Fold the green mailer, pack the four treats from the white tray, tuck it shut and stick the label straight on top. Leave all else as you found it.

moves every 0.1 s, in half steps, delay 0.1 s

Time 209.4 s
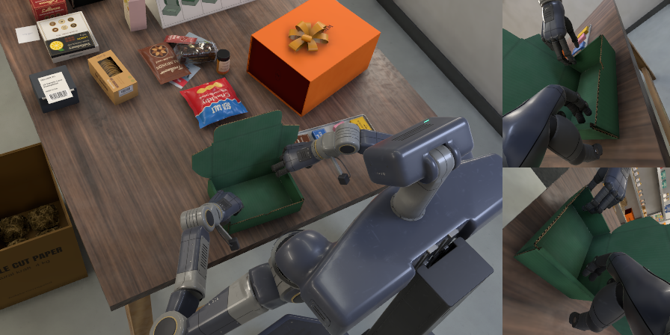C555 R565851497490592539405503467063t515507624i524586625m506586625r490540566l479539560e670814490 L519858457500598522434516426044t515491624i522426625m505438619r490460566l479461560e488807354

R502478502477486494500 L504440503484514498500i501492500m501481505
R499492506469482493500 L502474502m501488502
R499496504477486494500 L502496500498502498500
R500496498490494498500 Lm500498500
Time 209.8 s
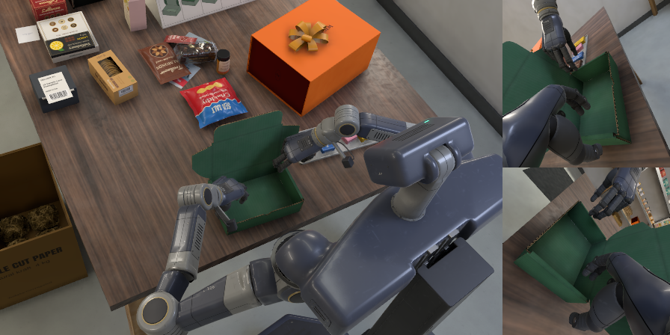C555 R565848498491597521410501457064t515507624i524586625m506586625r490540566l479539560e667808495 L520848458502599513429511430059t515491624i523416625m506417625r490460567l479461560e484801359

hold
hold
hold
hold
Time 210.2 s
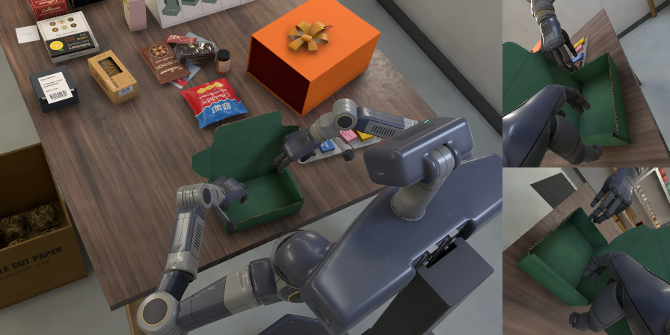C555 R565847497491598518410500456064t515507624i524586625m506586625r490540566l479539560e667808495 L520848457503599513429512431060t515491624i523416625m506416625r490460567l479461560e484801359

R528496502478516497500 L464488498484488485500t500493500i500506500m500505500
R556492505461528492500 L427476499466478470500t500487500i500512500m500512500
R578492520471522493500m500499500 L415470499461474464500t500487500i500512500m500512500
R587496536488512498500e559494461 L417470501461474462500t500489500i500512500m500512500e481468542
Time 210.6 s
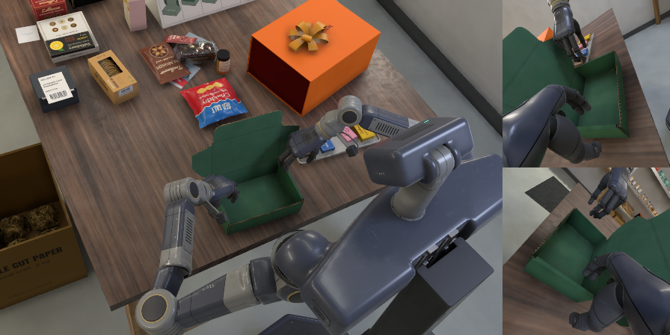C555 R572847497496600502405497468064t515507624i524586625m506586625r490540566l479539560e674809490 L510844457517599499438509422043t515482624i523425625m506424625r490460567l479461560e482798363

R590498546496506499500 L420472506461474462500t500492500i500504500m500504500
R583498553 L425472511463472464500t500498500i500504500m500504500
R554500569500502498500 L439478515477464464500t500498500i500503500m500503500
R518502582500504498500 L453484519493456465500t501498500i500502500m500502500r500500499l500500499
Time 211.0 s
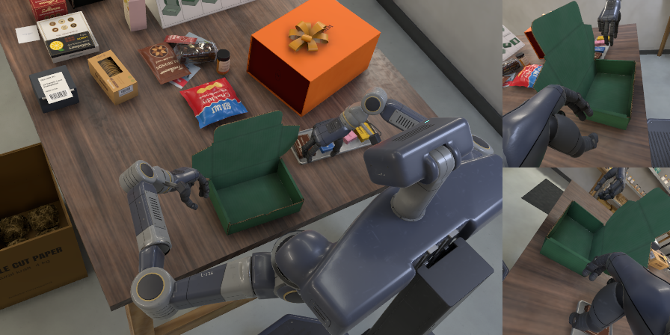C555 R590846509496600499404496472064t515507624i524586625m506586625r490540566l479539560e683807484 L495838458546586480458502409027t515474624i523432625m506432625r490460567l479461560e480794372

R473500581500504498500e457480552 L460490524502452464500t501489498i500505499m500505499r500500497l500500498e510526489
R444504572e438480561 L463490527502452464500t500497500i500501500m500501500r500500499l500500499e510524489
R440526557500502500500e436494549 L465490529502452464500t501491498i499505499m500505499r500500499l500499499e512528490
R453548541 L467490529501452466500t500505501i500498501m500498501r500500502l500500501
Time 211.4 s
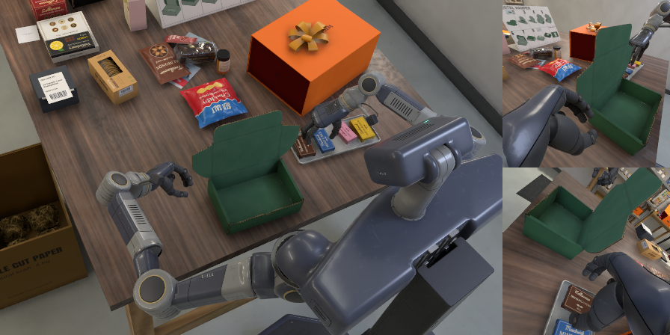C555 R584848526497600499403497474064t515507624i524586625m506586625r490540566l479539560e672805495 L487835465572570501494508401017t515468624i523436625m506436625r490460565l479461559e482800370

R477536521502502500500 L471488530501450466500r500500501
L473486530502450464500r500500501
R503500496 L473486528502452464500m500499500
L474488526501456468500e515522484
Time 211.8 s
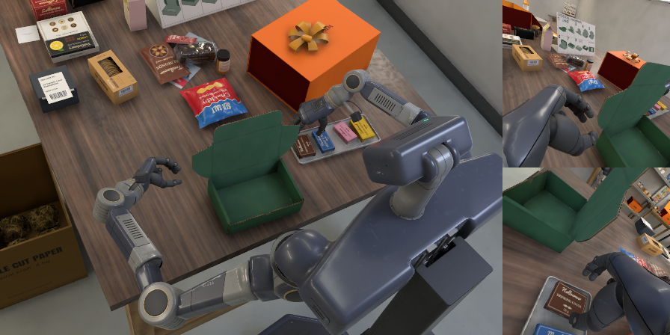C555 R579854530497600499403497475064t515507624i524586625m506586625r490540566l479539560e668806496 L480832473582548530532505405023t515472624i523435626m506434625r490460566l478461560e486807365

L483494516501472480500e508510489
hold
L502500500
hold
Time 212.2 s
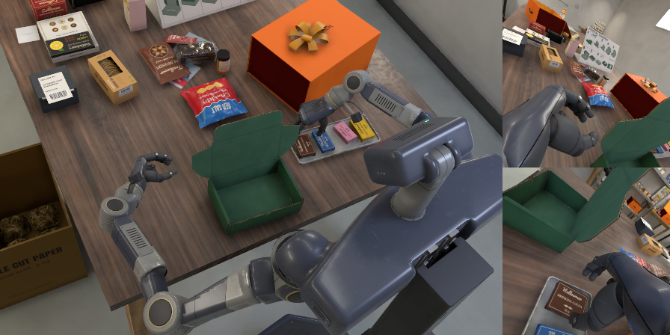C555 R579854530497600499403497475064t515507624i524586625m506586625r490540566l479539560e668806496 L477830477581538544548500412023t515472624i523434626m506434625r490460566l478461560e487808364

L502498498500500500500
hold
hold
R502496498
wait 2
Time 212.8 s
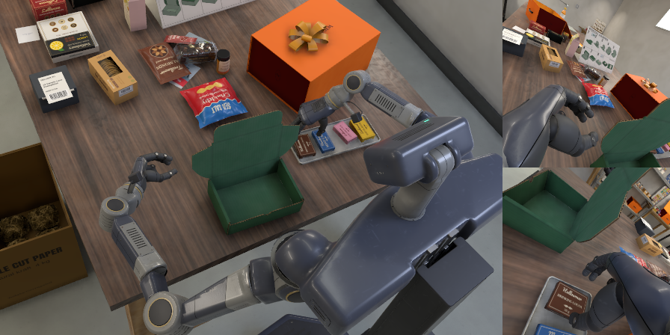C555 R579854530497600499403497475064t515507624i524586625m506586625r490540566l479539560e668806496 L477830477581538544548500412023t515472624i523434626m506434625r490460566l478461560e487808364

hold
R504536503500498500500
R505572507500494500500
R505574505e483526493
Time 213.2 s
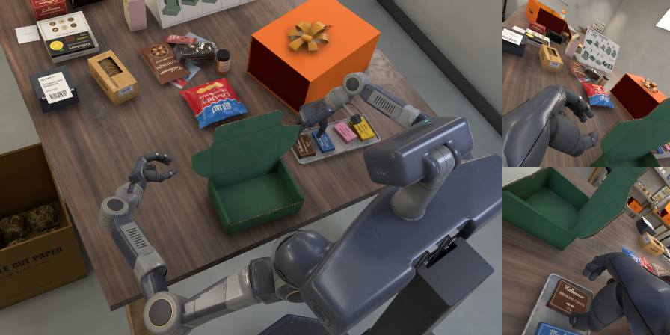C555 R580859531497600499403497474064t515507624i524586625m506586625r490540566l479539560e668807495 L477830477581538544548500412023t515472624i523434626m506434625r490460566l478461560e487808364

R504554503e488516496
R502528498
hold
R502500498
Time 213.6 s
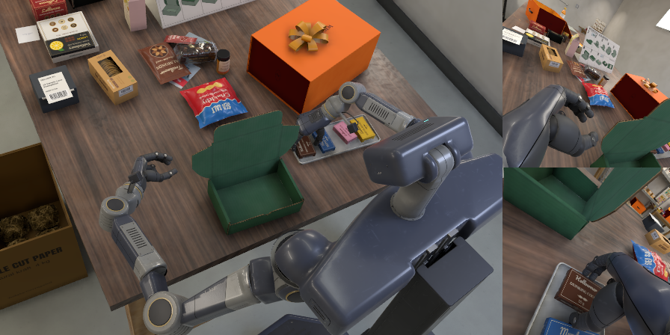C555 R580868531497600499404497473063t515507624i524586625m506585625r490540566l479539560e665812494 L477830477581538544548500412023t515472624i523434626m506434625r490460566l478461560e487808364

Rm500502501
Rt500505500i500496500m500496500
Rt500511500i500489500m500490500
Rt500507500i500496500m500497500l500500499
Rt500513499i499493500m500496499r500500497l501500497
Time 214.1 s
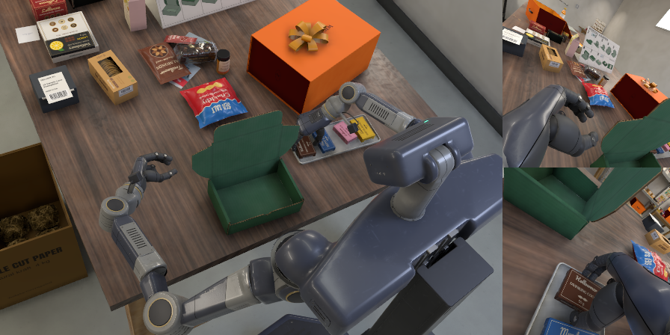C555 R580868531497600499404496473054t515513624i524583625m506580625r490540566l479539560e665812494 L477830477581538544548500412023t515472624i523434626m506434625r490460566l478461560e487809364

Rt501522496i499491499m500491497
Rt501522496i499489499m500489497r500500497l501501497
R502494498t501524495i499485498m500484496r500500497l501500497
R502456498i499485498m500483497l500500498
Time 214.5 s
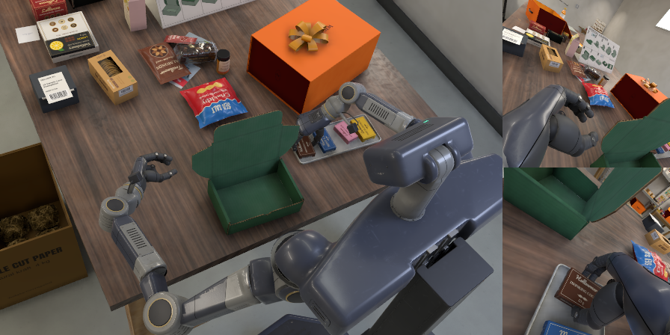C555 R580868531497600499404497473050t516517624i523582625m506581625r490540563l479540556e665812494 L477830477581538544548500412023t515472624i523434626m506434625r490460566l478461560e487809364

R505416497r500500497l500500498
R511402481m499485497r500500497l500500498e525462510
R518412462e534464501 L503498496
R532440436500498500500i499488499r499501498l500501498e546482481
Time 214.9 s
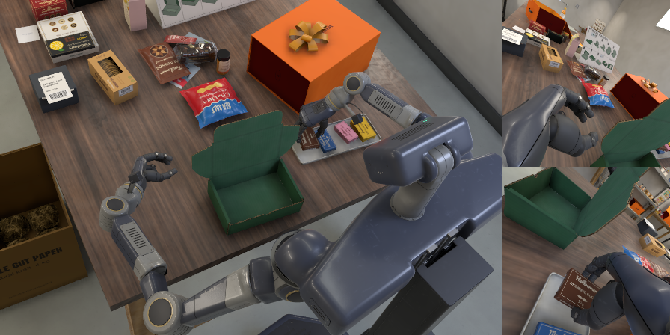C555 R581852529497600499404497473049t516515624i523580625m506580625r491540559l479539553e671805495 L477830477581538544548500412023t515472624i523434626m506434625r490460566l478461560e487808364

R539472417500496498500e553502462
R531492406500496498500e545512456
R513496403500494500500r500501499l500501499e532512465
R475498415498494500500
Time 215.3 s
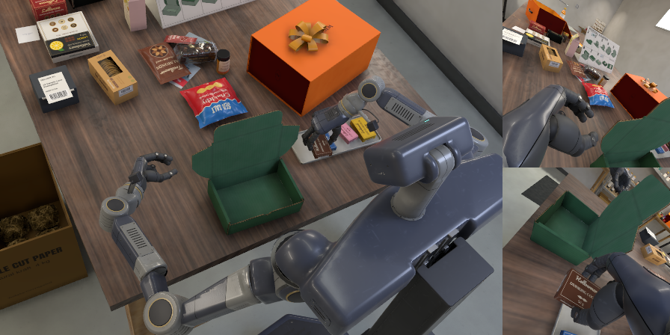C555 R588846511498600500405498470049t516515624i523580625m506580625r490541558l479541552e681806486 L477830477581538544548500412023t515472624i523434626m506434625r490460566l478461560e487808364

R436500431498496498500
R414500442498496498500r500501499
R409500449500496498500e429498552
R408498451500496500500e421494550
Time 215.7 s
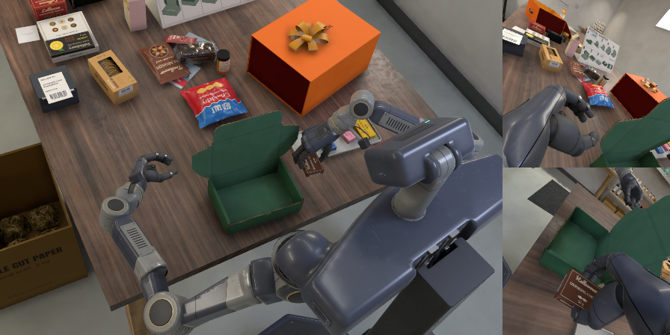C555 R577846498499600499405499467049t516515624i523580625m506580625r490542557l478541551e674807491 L477830477581538544548500412023t515472624i523434626m506434625r490460566l478461560e487808364

R410498452500496500500e416496546
R410498452502496500500e409498538
R410500452e404496531
R410500452500498500500e403494523
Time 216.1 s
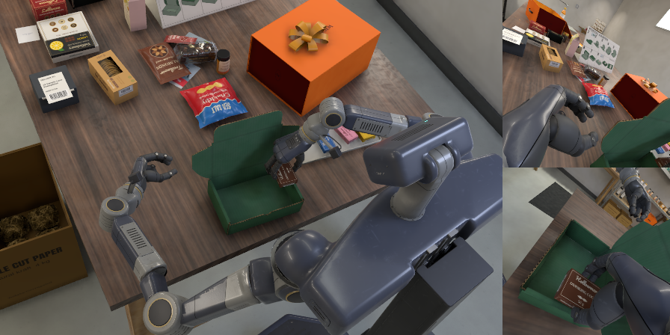C555 R554846486500600500407500464049t516515624i523580625m506580625r490542556l478541551e651806503 L477830477581538544548500412023t515472624i523434626m506434625r490460566l478461560e487809364

R410498454500496500500e398494516
R410498454t500525494r500501499e397490510
R416500454502496500500
R450498472
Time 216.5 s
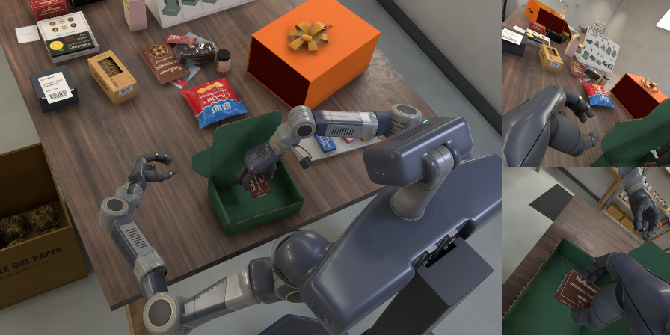C555 R534847476501600500408501462049t515515624i523580625m506580625r490543556l478541551e629804505 L477830477581538544548500412023t515472624i523434626m506434625r490460566l478461560e487809364

R485498490
hold
hold
R506500501500500502500
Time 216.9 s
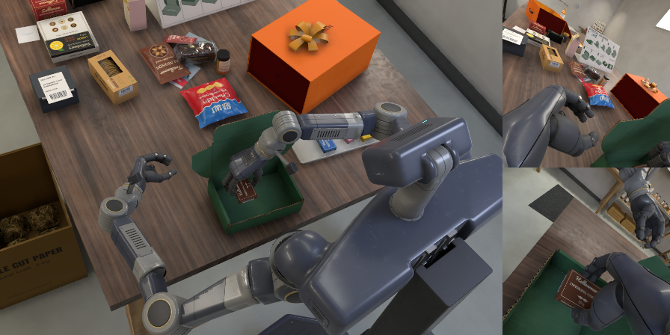C555 R529847474501600501408502461049t515515624i523580626m506580625r490543556l478541551e626804505 L477830476581538544548500412023t515472624i523434626m506434625r490460566l478461560e487809363

hold
R502518498
R500550498
R502574498
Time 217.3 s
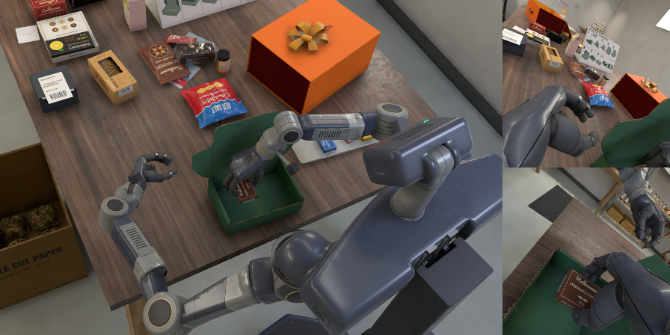C555 R529850474501600500408501461049t515515624i523580626m506580625r490543556l478541551e627807504 L477830477581537544548500412023t515472624i523434626m506434625r490460566l478461560e487809364

R502580498e503532482
R502572498e502526484
R502554498e500522486
R502532498e500514490
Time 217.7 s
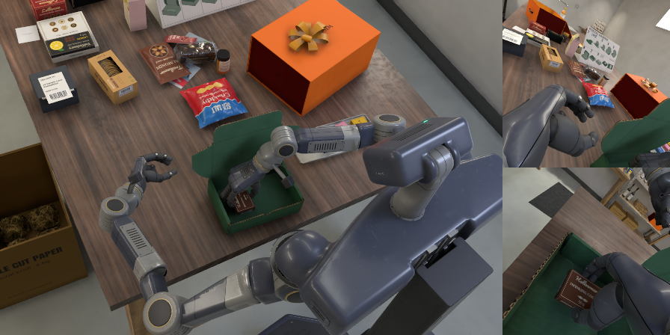C555 R529866474501600500408501461049t515515624i523580626m506580625r490543556l478541551e628813500 L477830477581538544548500412023t515472624i523434626m506434625r490460566l478461560e487808364

R504514499e499506496
hold
hold
hold
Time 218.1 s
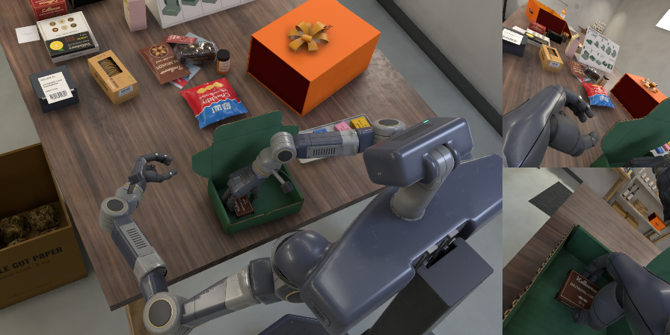C555 R529869474500600500408500461049t515515624i523579625m506579625r490543556l478541551e628814500 L477830477581537544548500412023t515472624i523434626m506434625r490460566l478461560e487809364

R502500500t501513498i500494499m500493498
Rt500501500i500500501m500499500
R504496499t500499500i500502500m500502500
R504486499t500498500i500503500m500503500
R504448501t500497500i500504500m500504500
R508408501t500492500i500507500m500507500r500499502l500499502
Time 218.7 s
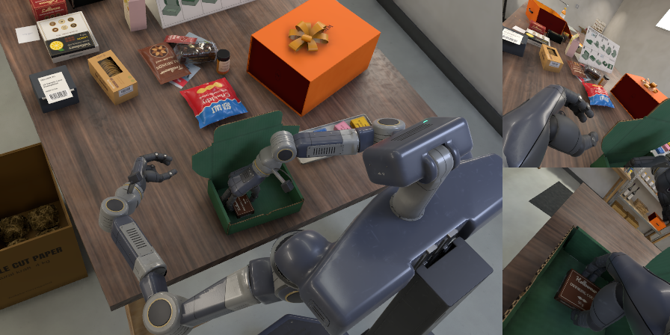C555 R529864474501600500408501461056t515512624i523583626m506583625r490543556l478541551e628812501 L477830477581538544548500412023t515472624i523434626m506434625r490460566l478461560e487809364

R527400510t500493500i500504500m500505500r500497503l501497503e518456527
R553418523t500496500r500498506l500498505e543462523
R579450537r500499504e573484509
R596480543l500500502e594500496
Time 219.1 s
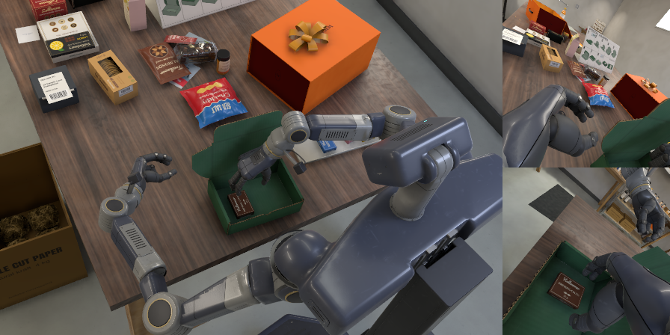C555 R539847478500600501408501461067t515506624i523587626m506588625r490540561l478539556e638805505 L477830476581537544548500412023t515472624i523434626m506434625r490460566l478461560e487808364

R604496547r500500502l501500502e601504486
R604500547e601504475
R602500546498502498500r500500502e598506467
R602500546r500500502l500500502e591502462
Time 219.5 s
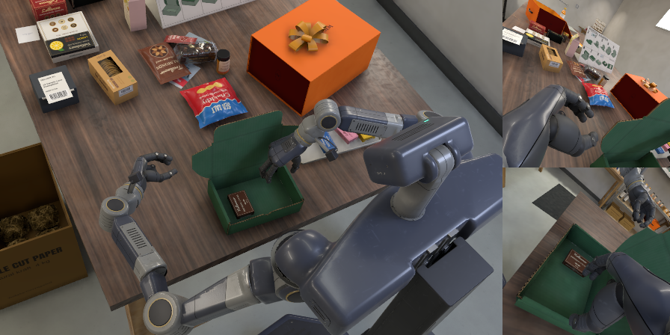C555 R561846489500600501408501462067t515506624i523587626m506588625r490541563l479539558e660806500 L477830477581538544548500412023t515472624i523434626m506434625r490460566l478461560e487808364

R602500548r500500502e585498459
R599500554r500500502e575494459
R586500568500500500500e556492468
R572500582e533490481
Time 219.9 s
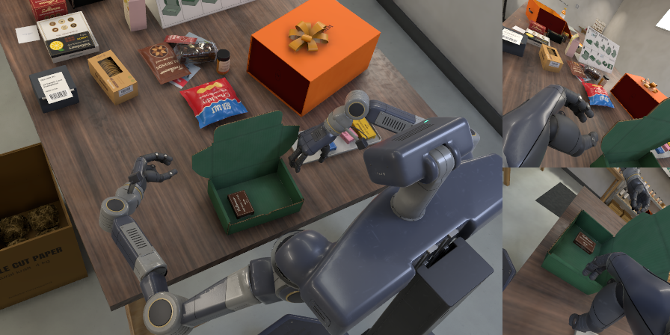C555 R582846501500600500407500462067t515506624i523587626m506588625r490540565l479539559e677806491 L477830477581538544548500412023t515472624i523434626m506434625r490460566l478461560e487809364

R554502594e508486501
R538502603e491480519
R532502604
R533504602
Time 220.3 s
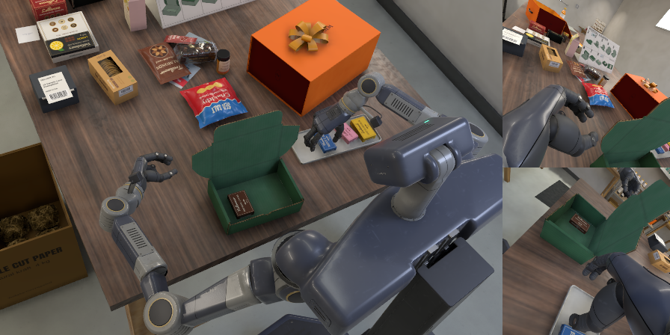C555 R590847520500600500407500462067t515506624i523587626m506588625r490540566l479539559e678803491 L477830477581538544548500412023t515472624i523434626m506434625r490460566l478461560e487808364

R529528586
R520548564
R511538532502502498500
R505514509
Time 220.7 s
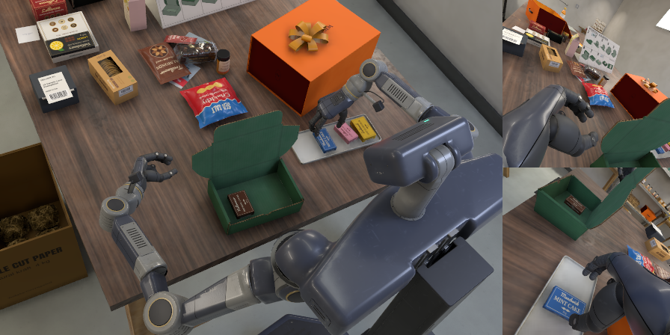C555 R596854538501600500407501463067t515506624i523587626m506588625r490540566l479539559e671803496 L477830477581538544548500412023t515472624i523434626m506434625r490460566l478461560e487809364

R502500498
hold
hold
hold
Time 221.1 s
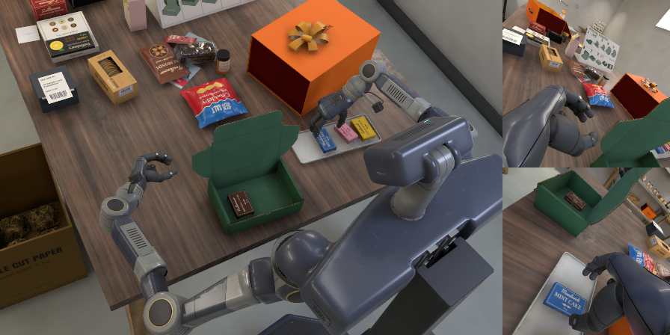C555 R596854538501600501407501463067t515506624i523587626m506588625r490540566l479539559e672803495 L477830477581538544548500412023t515472624i523434626m506434625r490460566l478461560e487809364

R508536501t500505500i500497499m500495500e496510497
R514570502e491524493
R512572500t500502500i501500500m500499500e487528490
R504552499t501509500i500496501m500497500r500500499l500500499e487520494
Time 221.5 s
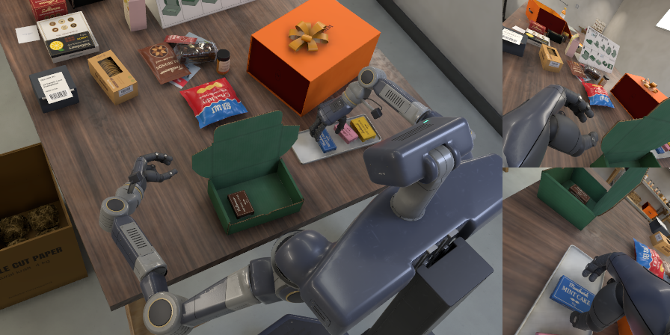C555 R598865538501600500407501463059t515510624i524584625m506584625r490540566l479539559e671807494 L477830477581538544548500412023t515472624i523434626m506434625r490460566l478461560e487808364

R503528496t500501500i500499500m501500500r500500501l501500500
R501508496t500507500i499495500m500496500r500500499
Rt500497500i500501500m501500500r500500501l500500501
Ri500501500
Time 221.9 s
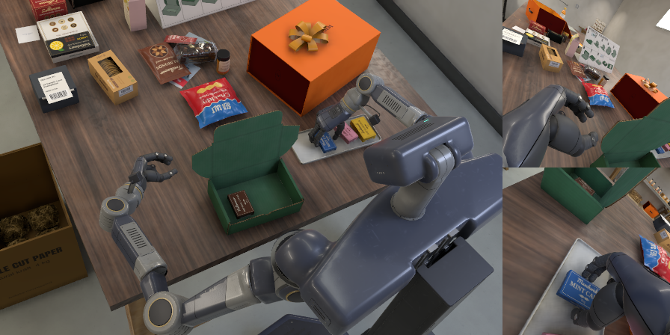C555 R598869538501600501407501463052t515515624i523581625m506581625r490540565l479539559e670809493 L477830477581538544548500412023t515472624i523434626m506434625r490460566l478461560e487808364

Rt500503500i500496500m500496500
Rt500512500i500488500m500488500
Ri500488500
Rt500503500i500499500m500499500
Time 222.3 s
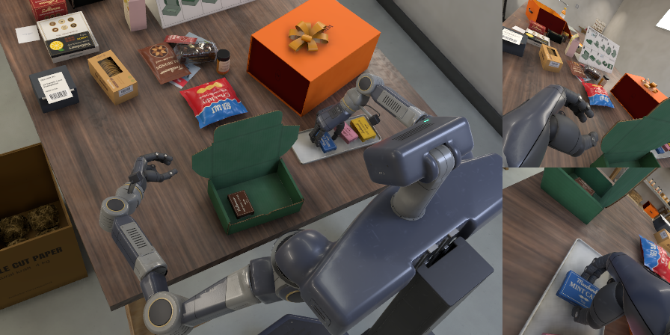C555 R598869538501600501407501463041t515518625i524574626m507575626r490540566l478539560e670809493 L477830477581538544548500412023t515472624i523434626m506434625r490460566l478461560e487808364

Rt501511498i500498499m499498498r500500498l501501498
Rt502522495i499493498m499493497r500500497
R502492498t502524494i499489498m499489497l501500497
R502452498t502525493i499486497m500486496r500500497l500500497
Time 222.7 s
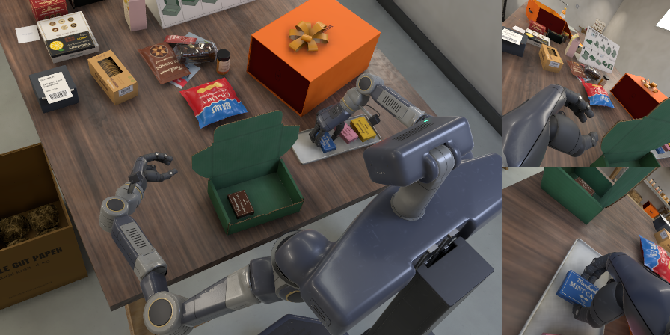C555 R598869538501600501407501463040t516521624i524576625m506576625r490540564l479540558e670808493 L477830477581538544548500412023t515472624i523434626m506434625r490460566l478461560e487808364

R499410496i499485497r500500497
R494398477l500500498e520460511
R485412451r500500497l501501498e524470502
R476444423e524490490
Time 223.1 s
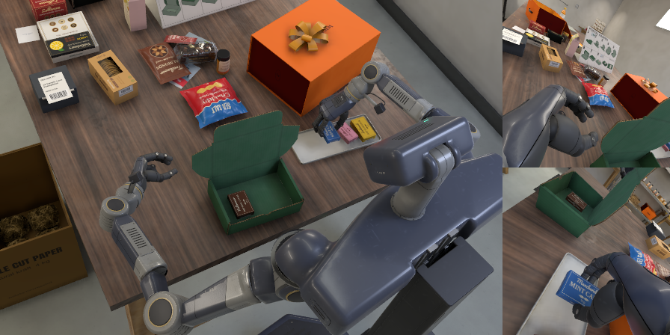C555 R596849533501600501407502463039t516521624i524575625m507575625r491540560l479540555e675802494 L477830477581538544548500412023t515472624i523434626m506434625r490460566l478461560e487809364

R469476404t501525493r500500497l500501498e519506483
R466492395e515514480
R464496395r499501498l500500498e509516483
R455498400500498502500e495514495
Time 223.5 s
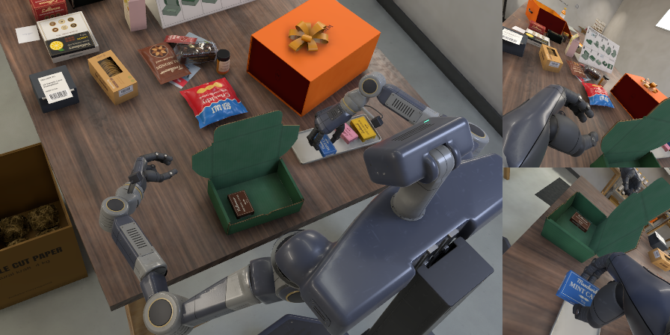C555 R589846512501600501407502463039t515521624i524575625m507575625r490541558l479541552e679804490 L477830477581538544548500412023t515472624i523434626m506434625r490460566l478461560e487809364

R444498406e480510509
R428500420r500501499l500501499
R415500434
R405500445
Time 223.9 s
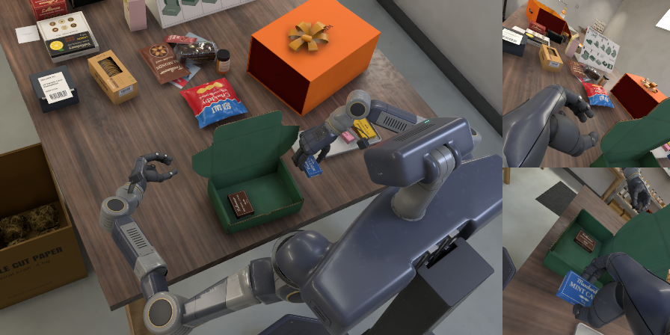C555 R576846496501600501407501462039t515521624i524575625m507575625r490542557l479541551e675806492 L477830477581538544548500412023t515472624i523434626m506434625r490460566l478461560e487809364

R403500448t502525493r500502499e410498545
R405500451500498500500e404494542
R412498452e406496532
R446498469e441500515
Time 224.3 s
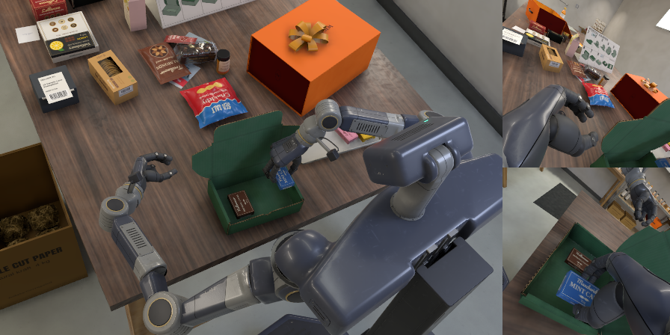C555 R552847484502600500408502461039t515521624i524575625m507575625r490543556l478542551e651806503 L477830477581538544548500412023t515472624i523434626m506434625r490460566l478461560e487809364

R483498489e481500503
R502498500
hold
R504498501500500502500
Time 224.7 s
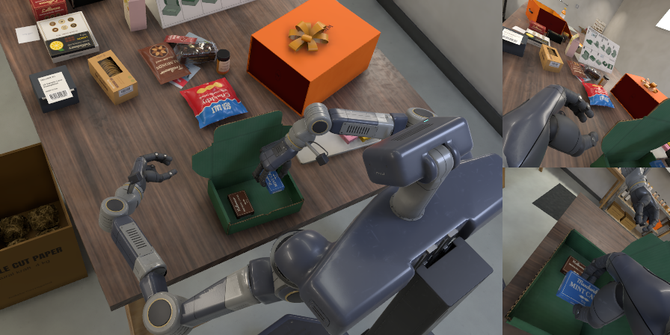C555 R550847482501600501408501461039t515521624i524575625m507575625r490543556l478542551e648805503 L477830477581538544548500412023t515472624i523434626m506434625r490460566l478461560e487808364

hold
R500518498
R500552498
R502576498
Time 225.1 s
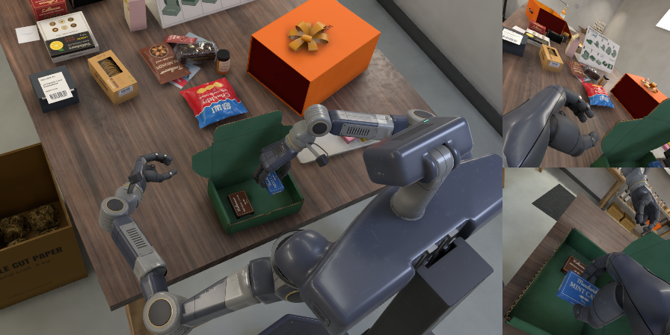C555 R549852482501600500408501461039t515521624i524575625m507575625r490543556l478542551e649808502 L477830477581538544548500412023t515472624i523434626m506434625r490460566l478461560e487808364

R502580498e503532480
R502570498e500524486
R502554500
R502532500
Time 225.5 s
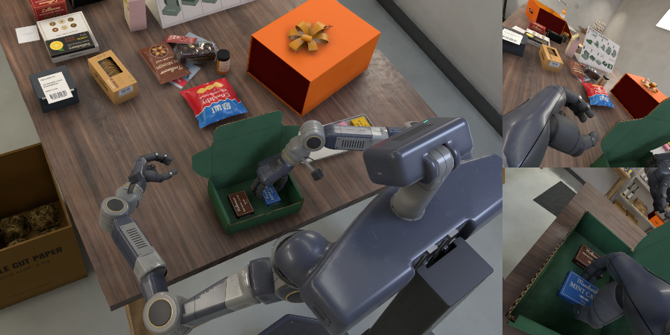C555 R549867482501600500408501461039t515521624i524575625m507575625r490543556l478542551e649815498 L477830477581538544548500412023t515472624i523434626m506434625r490460566l478461560e487809364

R502514498
hold
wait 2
R502496498t502513498i499493499m500493499
R502494498t499500500i500499500m500499500
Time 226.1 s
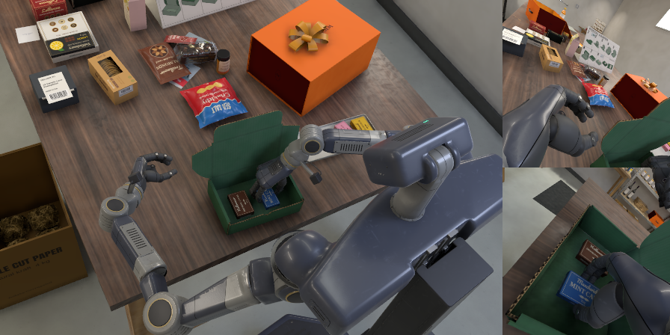C555 R549869482501600500408501461039t515521624i524575625m507575625r490543556l478542551e650815497 L477830477581538544548500412023t515472624i523434626m506434625r490460566l478461560e487809364

R502492500t500499500i500502500m500501500
R502486500t500498500i500503500m500503500
R502450498t500497500i500504500m500504500
R506412499t500492500i500506500m500507500r500499502l500499501
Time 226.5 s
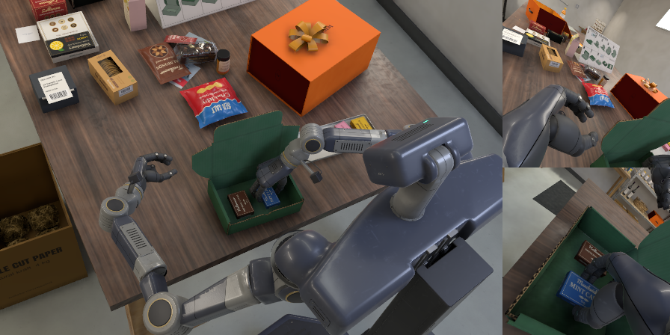C555 R550866483501600500408501462045t515518624i524577625m507578625r490543556l478542551e650814498 L477830477581538544548500412023t515472624i523434626m506434625r490460566l478461560e487809364

R522404512500498500500t500494500i500504500m500504500r500496504l501497503e512454524
R545418525500496500500r500499505l500498505
R571448539500494500500r500499503
R588478548500492500500r500501504l500500502
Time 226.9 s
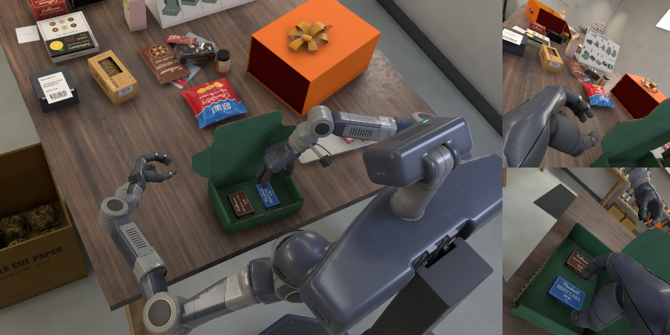C555 R556848486500600501409501459056t515512625i524582625m507582625r490541560l478539555e657806501 L477830477581537544548500412023t515472624i523434626m506434625r490460566l478461560e487809364

R595494553498492498500l501500502
R595498555498492498500r500501503e567492470
R590500559500492500500r500500502l500500502e559488473
R585500564500492500500l500500502e546488477
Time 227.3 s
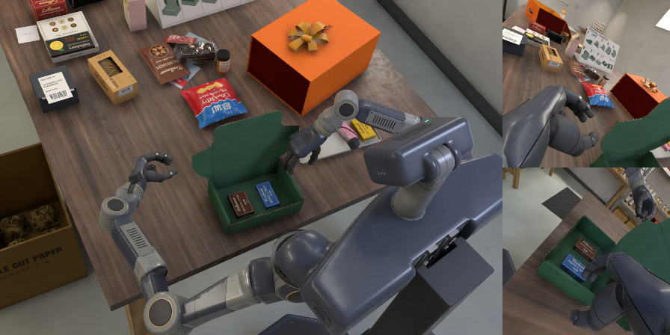C555 R573846496501600501411501455056t515511624i524582625m507582625r490542563l479539557e670806495 L477830477581538544548500412023t515472624i523434626m506434625r490460566l478461560e487808364

R580500573500492498500r500499501e530488487
R572500580500492498500r500499501l500500502e517484497
R568502584500492498500e508484503
R566500585500492500500r500499501e498480512
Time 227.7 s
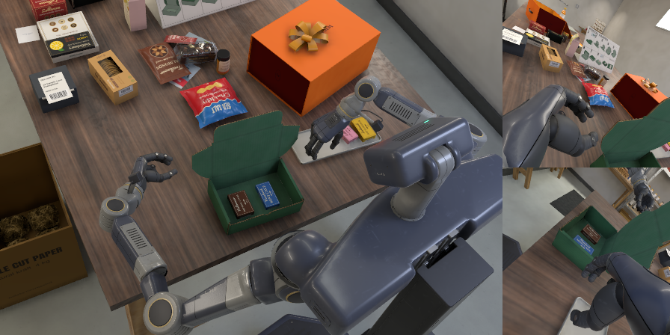C555 R590846512500600501414501450056t515511624i524582625m507582625r490541565l479539559e678803491 L477830477581538544548500412023t515472624i523434626m506434625r490460566l478461560e487809364

R566500583500492500500e493478517
R564500583500492498500e486476522
R564500583500492498500e480476525
R562504583500492500500e473476528
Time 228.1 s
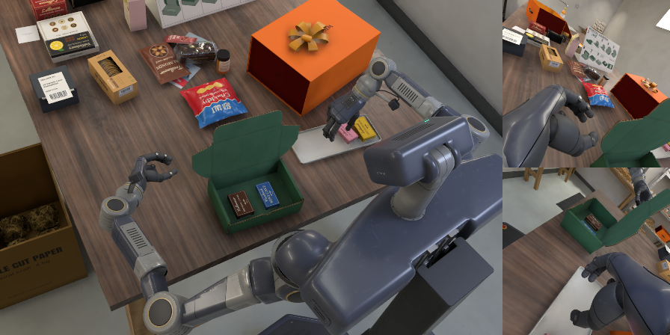C555 R606846533501600500417501444056t515511624i524582625m507582625r490540566l478539560e676797495 L477830477581538544548500412023t515472624i523434626m506434625r490460566l478461560e487808364

R552528569502494500500
R539548551502496498500
R522538526
R509514507
